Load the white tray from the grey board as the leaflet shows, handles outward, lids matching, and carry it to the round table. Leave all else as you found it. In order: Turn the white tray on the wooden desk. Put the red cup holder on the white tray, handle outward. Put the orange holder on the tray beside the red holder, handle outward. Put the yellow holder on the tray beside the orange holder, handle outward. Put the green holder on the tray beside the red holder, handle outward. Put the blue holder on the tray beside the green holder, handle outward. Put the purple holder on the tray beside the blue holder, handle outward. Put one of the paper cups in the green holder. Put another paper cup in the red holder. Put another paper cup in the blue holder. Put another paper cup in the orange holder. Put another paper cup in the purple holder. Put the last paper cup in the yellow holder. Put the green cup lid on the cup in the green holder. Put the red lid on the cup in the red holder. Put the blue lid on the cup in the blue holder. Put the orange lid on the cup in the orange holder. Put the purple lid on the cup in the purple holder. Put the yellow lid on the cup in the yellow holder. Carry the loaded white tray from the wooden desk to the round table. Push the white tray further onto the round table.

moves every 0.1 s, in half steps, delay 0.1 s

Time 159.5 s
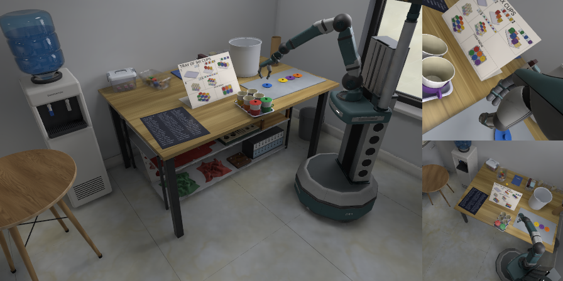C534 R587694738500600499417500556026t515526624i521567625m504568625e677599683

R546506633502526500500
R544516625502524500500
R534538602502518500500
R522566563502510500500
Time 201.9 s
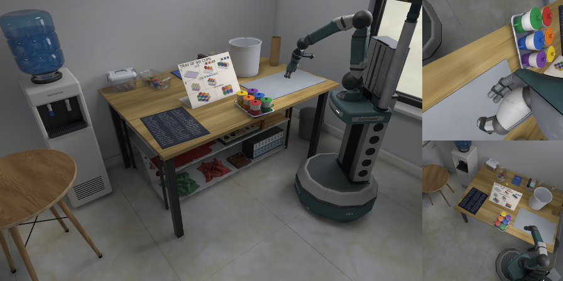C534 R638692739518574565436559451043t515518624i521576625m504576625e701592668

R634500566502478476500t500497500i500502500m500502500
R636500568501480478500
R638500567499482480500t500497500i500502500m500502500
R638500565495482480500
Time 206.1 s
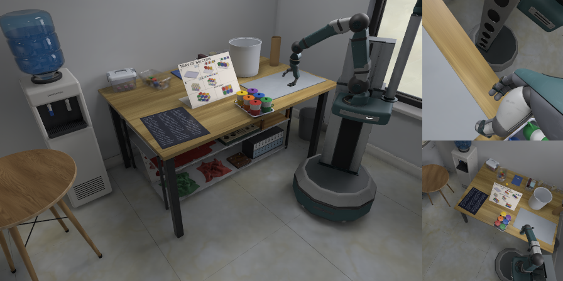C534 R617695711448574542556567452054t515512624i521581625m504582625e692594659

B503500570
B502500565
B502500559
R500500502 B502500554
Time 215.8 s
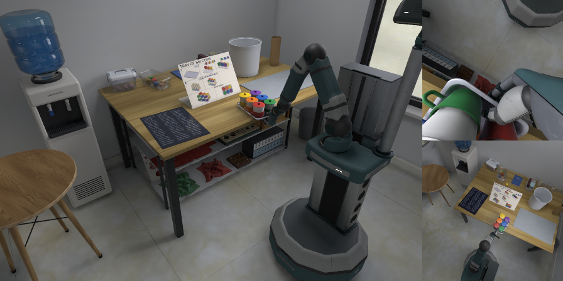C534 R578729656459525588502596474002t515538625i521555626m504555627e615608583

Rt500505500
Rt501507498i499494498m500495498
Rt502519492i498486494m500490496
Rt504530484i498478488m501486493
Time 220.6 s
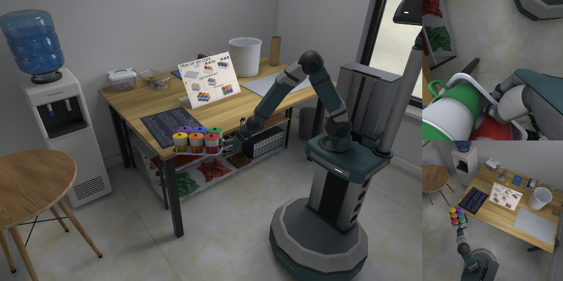C534 R502714547403524510523597488000t515541624i522553626m503552626e599603542

R497498388502478504500
R501498394500478504500
R506498401500480502500
R508498411500482502500
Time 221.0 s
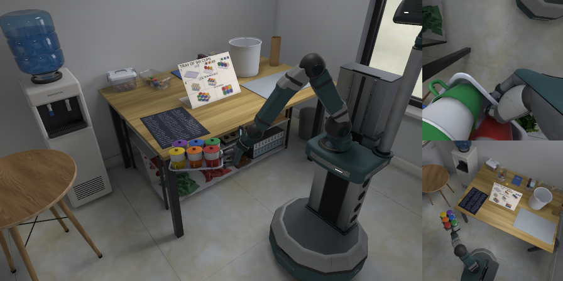C534 R502714524403524494524597492000t515541624i522553626m503552626e599603534

R511496419500484504500
R512496429500486504500t500530484i497473485m502486492
R512498439502488502500
R511498449502490502500
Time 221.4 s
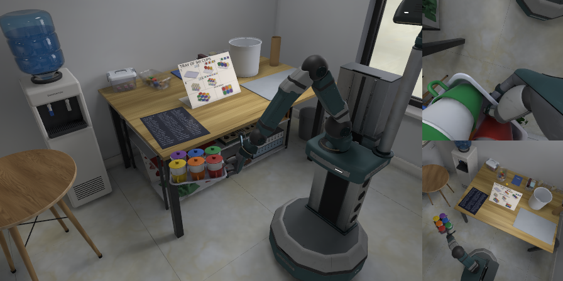C534 R504714506405524482525597495000t515541624i521552626m506552626e600604528

R509498459500492504500t500530485m499489495
R508498469500494504500
R505500482
R503498490500498502500m499488493
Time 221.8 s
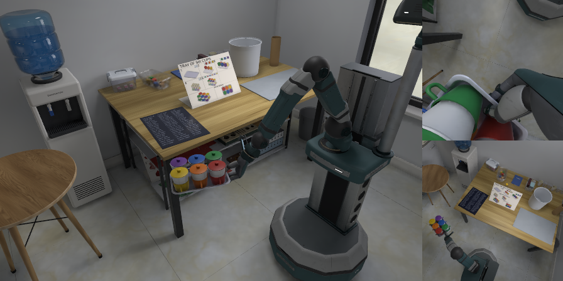C534 R506714500406524477525597497000t515542623i521552626m506553627e600604526

R502498496
R500498500498500504500
hold
hold
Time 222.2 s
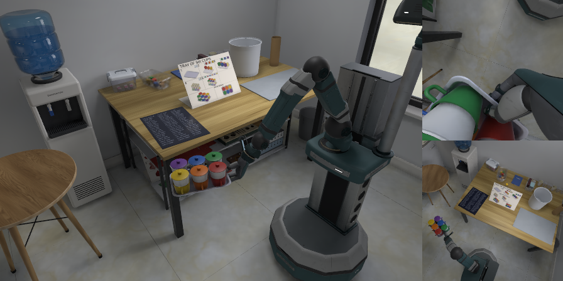C534 R506714499406523477525597496000t514542623i521552626m506553626e600604526

B501500500
B505500498
R500498500 B511500496
B517500494
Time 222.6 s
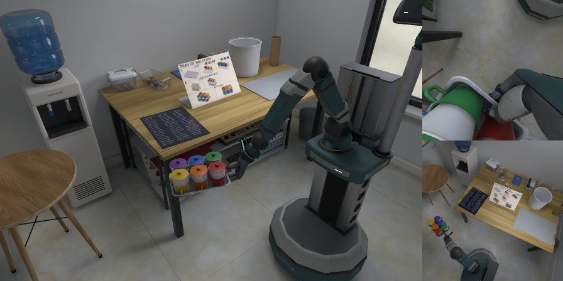C534 R504714498405523477524597496000t514542623i521552626m506553626e598604525

Rt502530485m499487493 B523500493
B528500491
B533500489
B539500487
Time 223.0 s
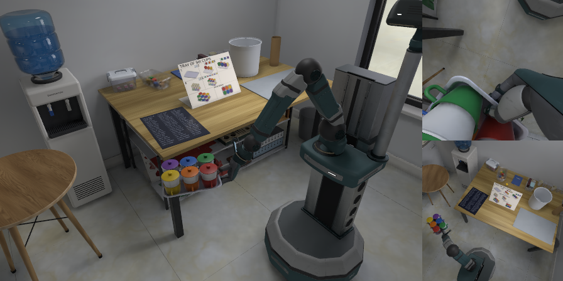C534 R493714495405523480524597495000t515542623i521552626m506553626e588604519

B544499485
B548499483
B552499483
B556499482
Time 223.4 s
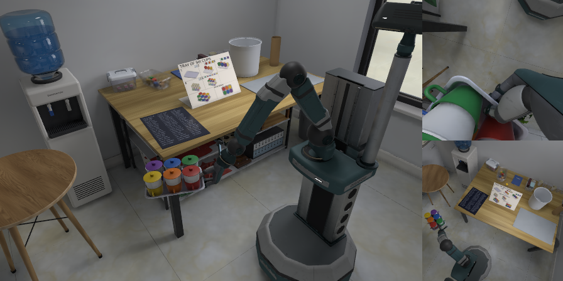C534 R474714492404523484524597494000t515542623i521552626m506553626e570604511

B560499480
R500498502 B564499479
Rt503530486m499486493 B567499478
B569499476
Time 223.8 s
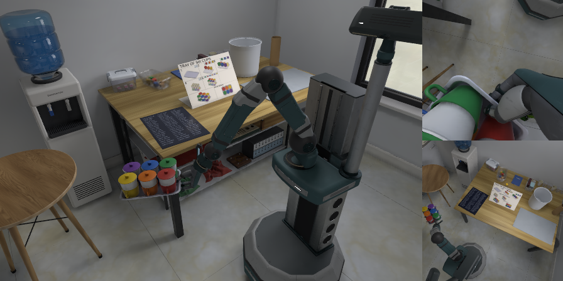C534 R448714487403523491524597493000t514542624i521552626m505553626e545604501

R500498502 B571498475
Rt504530485m503485492 B572498475
B573498476
B574498476
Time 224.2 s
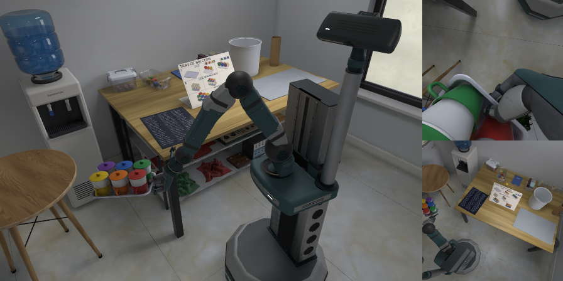C534 R422714486403523497523597491000t515541624i521552626m501552626e523604494

B575498476
B574498476
B574498476
Rt502530484m504485491 B573498476
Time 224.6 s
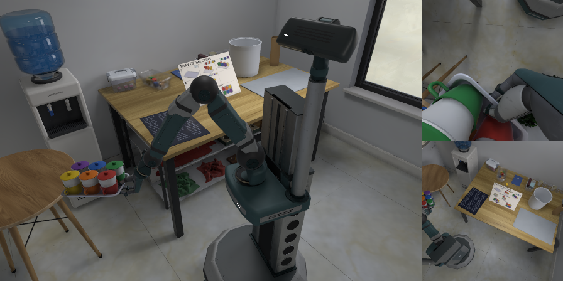C534 R388714486403523505522597489000t515541624i521552626m501552626e485604484

B571499477
B568499478
Rt502530485m501486492 B566499477
B564498477
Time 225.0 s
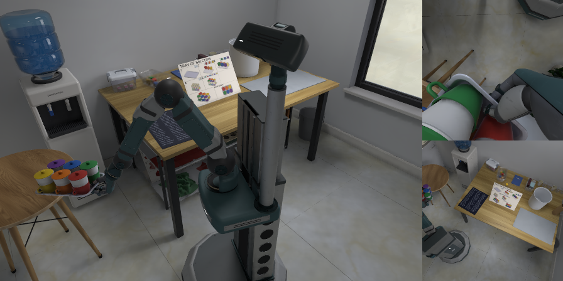C534 R362714487403523511522597488000t515541624i521552626m505552626e463604480

B560499479
B556499483
Rm500487492 B553499483
B549499483
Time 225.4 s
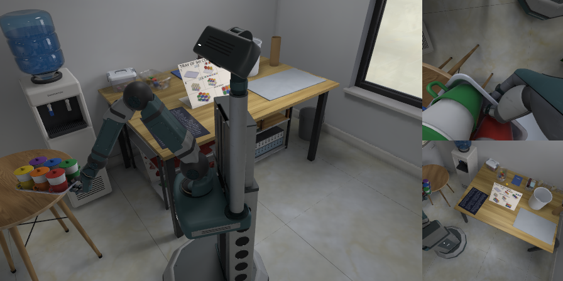C534 R335714491404523518521597486000t515541624i521552626m506553626e432604477

B543499486
Rt502529485m498488493 B538499488
B534499490
B528500491
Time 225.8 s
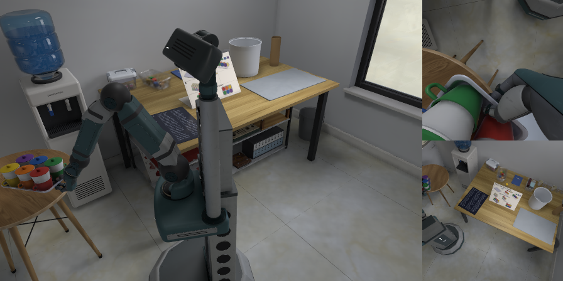C534 R319714494405523522520597486000t515541624i521552626m504553626e415604476

Rm501486492 B522500493
B517500494
B512500495
Rm504485491
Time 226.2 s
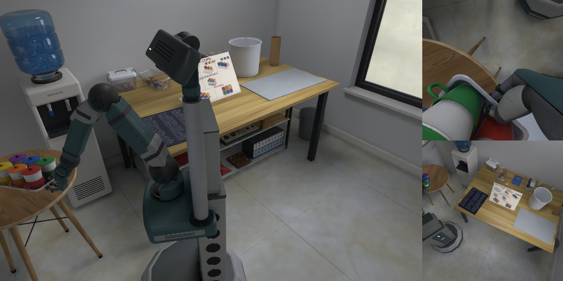C534 R312714495405523523520597485000t514541624i521552626m501552626e409604475

hold
hold
R500498500t502529486m502486492
hold
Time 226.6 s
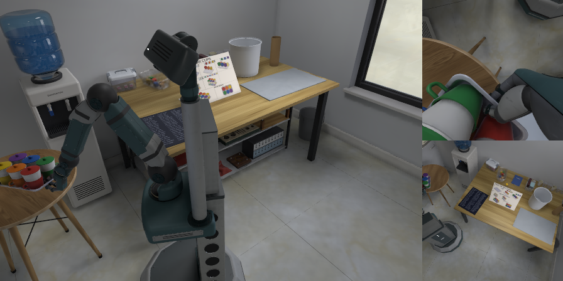C534 R312714495406523523520597485000t515541624i521552626m503552626e408604475

hold
R504504504m504485491
R509510509500502502500
R513516515500504502500
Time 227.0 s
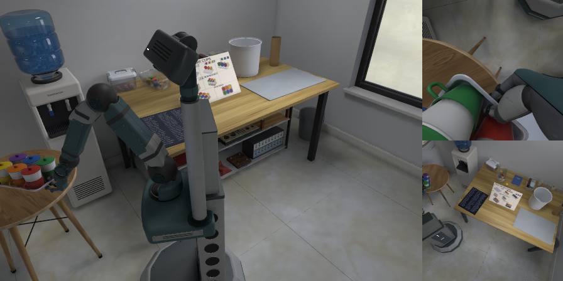C534 R312715496406523524520597485000t515541624i521552626m503552626e407604476

R515522519500504502500m501486492
R517528521500506504500
R519532523500506504500
R519538523502504502500
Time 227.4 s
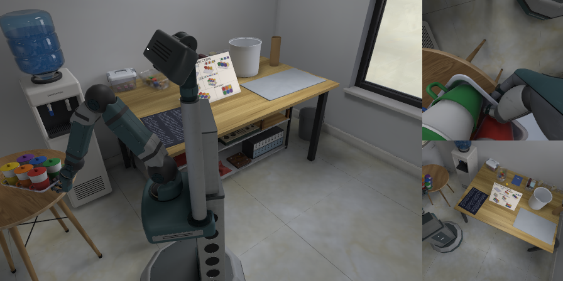C534 R315721500406523527519597484000t515541624i521552626m503552626e405606477

R515540519502504502500
R509538513
R506530508500502502500
R504524506
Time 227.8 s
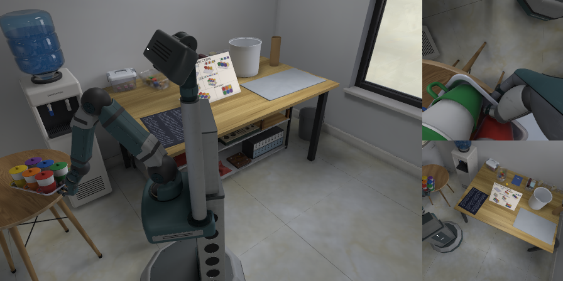C534 R318730503407523529519597484000t515541624i521552626m503552626e399610480

R502516504
R500508502
hold
hold
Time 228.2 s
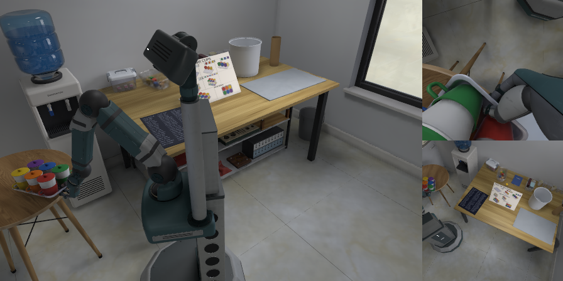C534 R318733503407523530519597484000t515541624i521552626m503552626e397612481

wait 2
R502504502
R502512502
R502520500
R500522500
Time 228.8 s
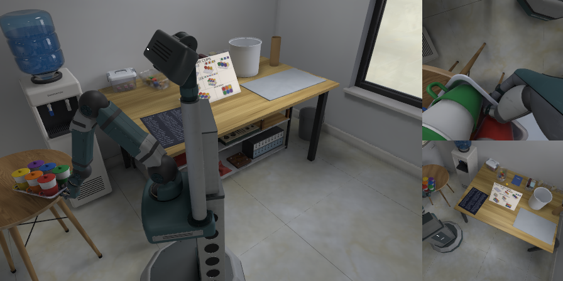C534 R319734503407523530519597484000t515541624i521552626m503552626e396613481

R500520500500500500500
R500518502
R502516502500500500500
R502514500500500500500
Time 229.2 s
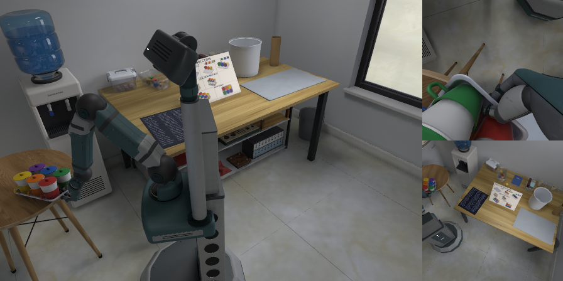C534 R318739503408524530520597483000t515541624i521552626m503552626e392616482

R502514500500500498500
R500514500
hold
R500500498500500500500m502484491
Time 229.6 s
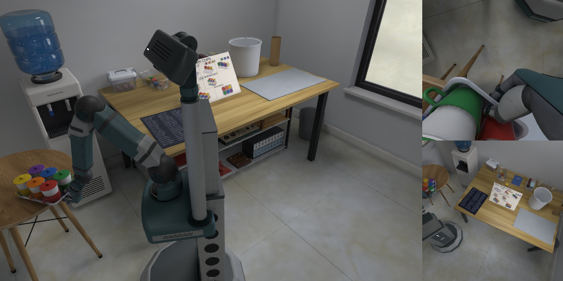C534 R319742504408526530521596483000t514541624i521551625m503553626e390618482

hold
hold
Rm500486492
hold
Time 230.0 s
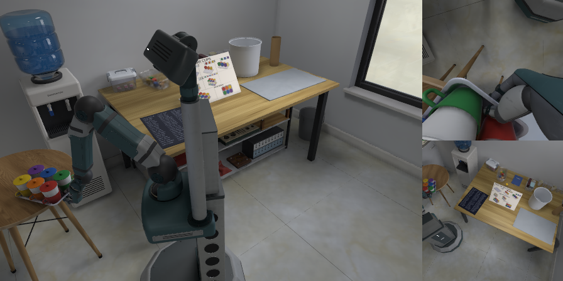C534 R319742504408526530522596483000t514541624i521551625m505553626e390618482

Rm499487493
R500498498m496489494
hold
R500500498m498487493
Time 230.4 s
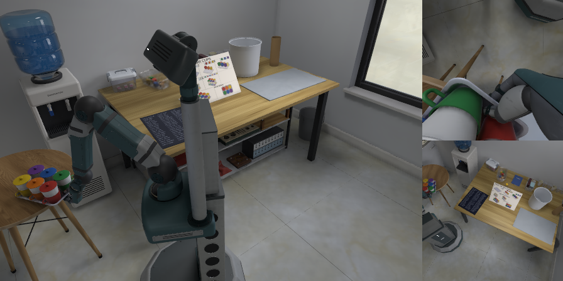C534 R319742503408526530522596483000t514541624i521551625m505553626e390618482

Rt504530486m501485492
hold
R500498498500500498500t502516494i499487494m501492496
R500496500t499500500i500499500m499499500
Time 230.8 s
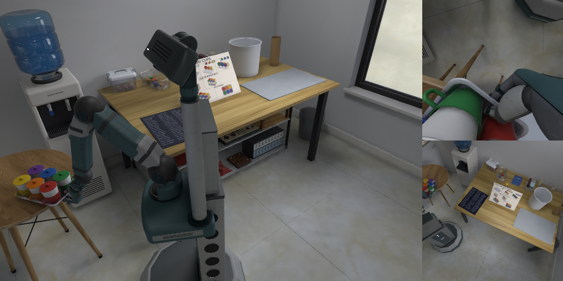C534 R319743503408526530522596483000t514541624i521551625m505553626e390618482

R498492502t499498500i500502500m498502500
R500492502t499496500i500504500m499504500
R500494502t500499499i499500499m499500499
R500494502t500498500i499501499m500501499
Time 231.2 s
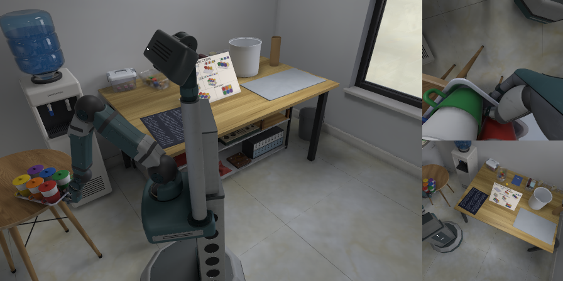C534 R318741504408527530522596483002t513539624i521554626m503556627e391617482

R500492502t501489500i500512499m500511498
R500492502t501490500i500514499m500510497
R504494500t502491500i500513499m501513498
R510494497498500498500t502495500i500508499m502507498
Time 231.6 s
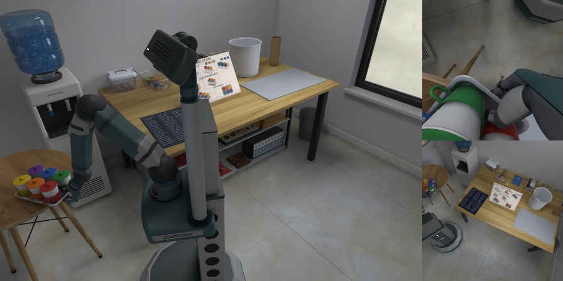C534 R318740504408527530523596483023t514530624i521567625m503568625e392616482

R524496493498500492500i500501500m502504499
R539498488497500486500i500498501m501498501
R539496488495500482500t500500501i500498501m500498501
R526490492495500478500i500497501m500497501
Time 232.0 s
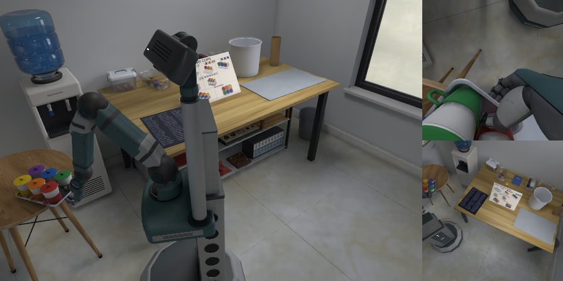C534 R325739502410534529529594481029t515526624i521570625m505571625e396612481

R510488497494500472500t500502500i500497500m500495500
R498484500492500464500t501507498i500495499m500497499
R492480501492500460500t500502500i500497500m500496500
R492480501492500460500t500507499i500495499m500499500
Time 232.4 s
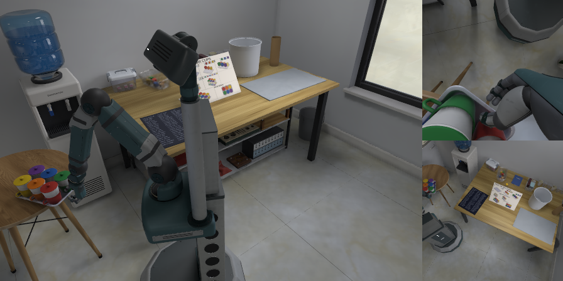C534 R327737501420554527549584477021t516530624i521566625m505567625e399610480

R490482503492500464500t499499501i500499501m500498501
R488486505494500470500t500506499i500496499m500498500
R480492507495500480500t500497500i500501500
R469496510
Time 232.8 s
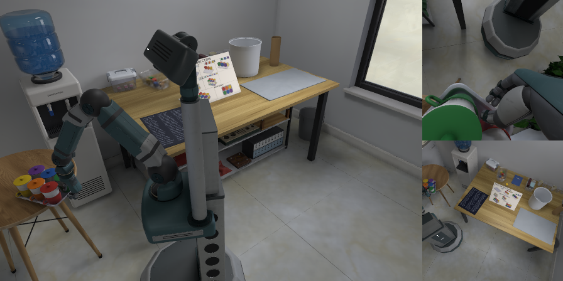C534 R326734502436573523568568473016t515533624i521563625m505566626e396612481

R463500510t500496501i500502501
R461500512
R461498512m499497499
R461498512500502500500
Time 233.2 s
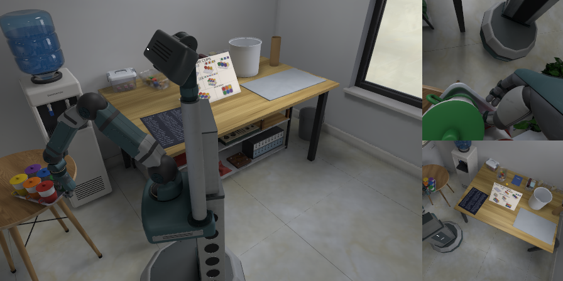C534 R318734504437574523569567472021t515529625i521564626m505566626e392617482

R463500512
R463500512m500496499
R461498510
R461498510i501500500
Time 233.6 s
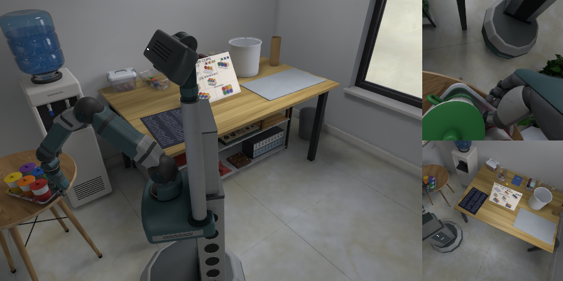C534 R309734507438575524569566472021t515529625i521564626m503566626e387621484

R463500510
R463500512
R463500512m501496498
R463498512i499500500
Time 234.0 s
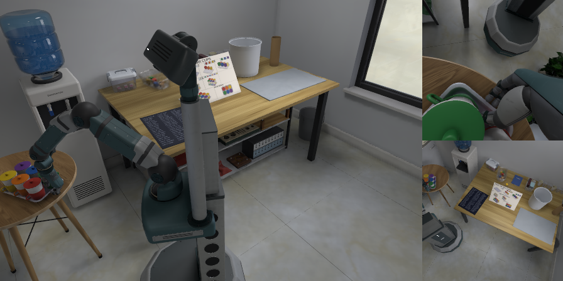C534 R302735509438575524569566472020t515529625i522564626m504565626e384626485

R463498512500502502500
R463498512
R461500510
R463500510
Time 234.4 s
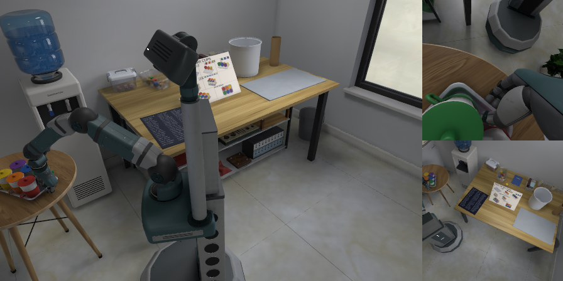C534 R293734512438575524569567471020t515529625i521564626m505564625e379634486

R470498508
R486498505m500498499
hold
hold
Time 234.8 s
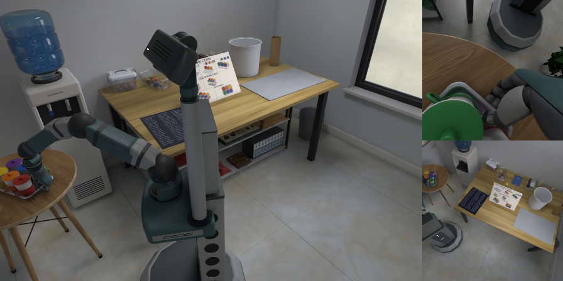C534 R288734513438575524569567471020t515529625i521564626m505564625e377637487

R518490495t500499500i500501500m499499499
R537480488t500497500i500503500m499502499
R549464485m500504501
R551448485500500502500t500495500i500504500m500507501
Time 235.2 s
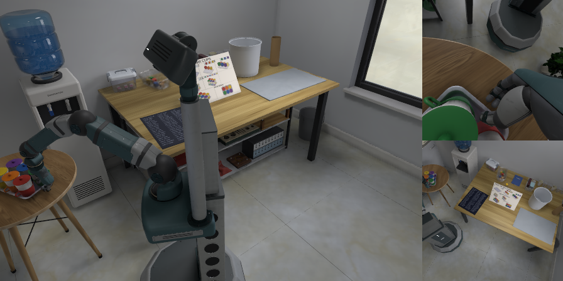C534 R293731512437574524568567471022t515528625i521566626m504564624e382629485

R549426485500500504500i500503500
R541408487500498504500t500496500i500504500m500505501
R527404490500498502500t500496500i500504500m500504500
R518406495500500502500t500496500i500504500m500504500
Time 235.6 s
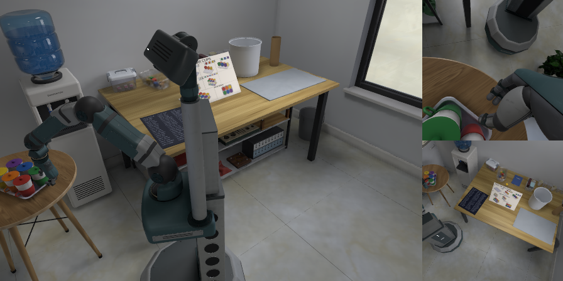C534 R302714509435572524566570472032t515523625i521570626m504570625e394615482

R506410500t500496500i500504500m500504500
R494416502t500496500i500504500m500504500
R486422505500500500500t500495500i500504500m500504500
R482426505i500504500m500504500
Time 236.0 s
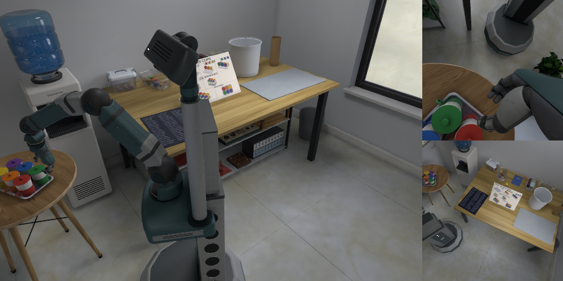C534 R303696509434571525566570472041t515519625i521575626m504575625e400610481

R484436507t500496500i500504500m500504500
R486452505m500502500
R492474502
R498492500
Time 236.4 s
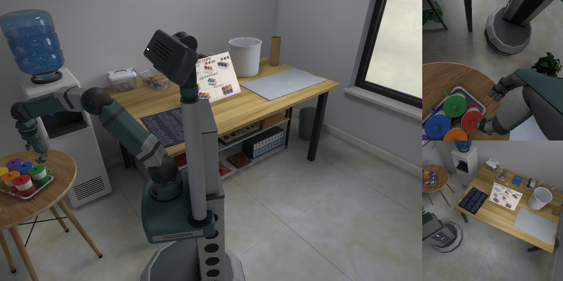C534 R300684510434571525566570472049t515515625i521579626m504579625e399610481

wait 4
R498500502
hold
hold
hold
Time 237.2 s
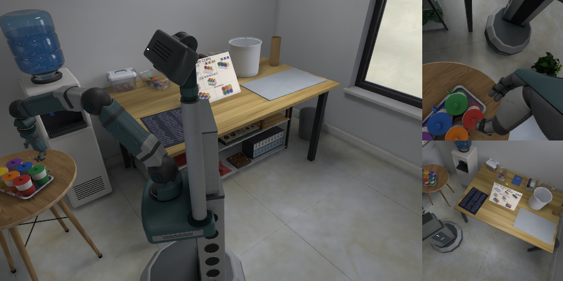C534 R300683510434571525565570472050t515515625i521579626m504579625e399610481

hold
hold
hold
hold
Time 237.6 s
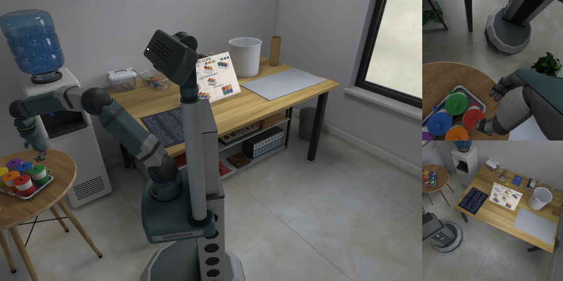C534 R300683510434571525565570472050t515515625i521579626m504579625e399610481

hold
hold
hold
hold
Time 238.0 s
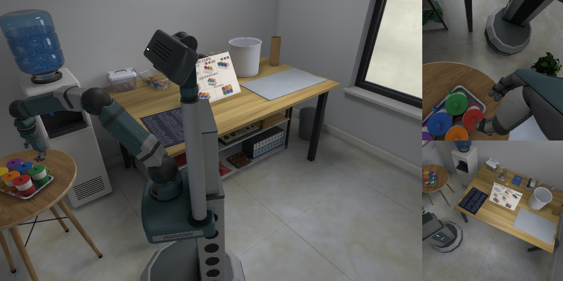C534 R300683510434571525565570472050t515515625i521579626m504579625e399610481

done
